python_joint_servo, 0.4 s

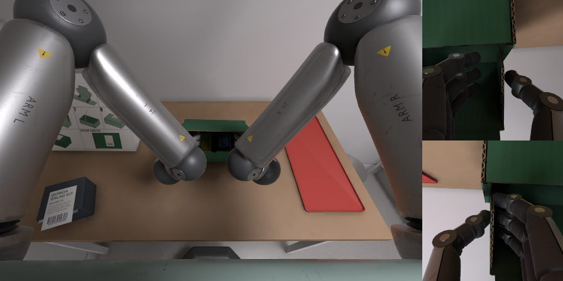R joints 112 1 -140 133 -84 -59 140, 530 -127 911, 85 -1 -53, -6 99 -11, 0, tips 0 -9 144, 23 8 147, 0 6 146, -23 4 145. L joints 111 -1 -136 130 -84 -57 135, 531 91 912, 85 -3 -53, 10 99 11, 29, tips 0 24 145, 23 -24 147, 0 -22 147, -23 -22 147. Torso joints 687. Base. Head 0 52. Camera 129 0 1406, 61 0 -79, 0 -100 0
right.servo_j([1.955, 0.010, -2.439, 2.314, -1.475, -1.021, 2.435])
right.gripper.move(0.000)
right.move_thumb(0.000, -0.009, 0.144)
right.move_index(0.023, 0.008, 0.147)
right.move_middle(0.000, 0.006, 0.146)
right.move_ring(-0.023, 0.004, 0.145)
left.servo_j([1.940, -0.024, -2.371, 2.273, -1.471, -0.992, 2.364])
left.gripper.move(0.029)
left.move_thumb(0.000, 0.024, 0.145)
left.move_index(0.023, -0.024, 0.147)
left.move_middle(0.000, -0.022, 0.147)
left.move_ring(-0.023, -0.022, 0.147)
torso.move(0.687)
base.move(0.000, 0.000, 0.000)
head.move(-0.003, 0.909)

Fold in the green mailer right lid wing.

right.servo_j([1.953, 0.007, -2.442, 2.312, -1.475, -1.019, 2.427])
right.move_thumb(0.000, 0.010, 0.134)
right.move_index(0.023, -0.010, 0.138)
right.move_middle(0.000, -0.006, 0.141)
right.move_ring(-0.023, 0.001, 0.143)
left.servo_j([2.104, -0.092, -2.349, 2.413, -1.422, -0.843, 2.451])
left.gripper.move(0.038)
left.move_thumb(0.000, 0.030, 0.145)
left.move_index(0.023, -0.028, 0.146)
left.move_middle(0.000, -0.028, 0.147)
left.move_ring(-0.023, -0.028, 0.147)
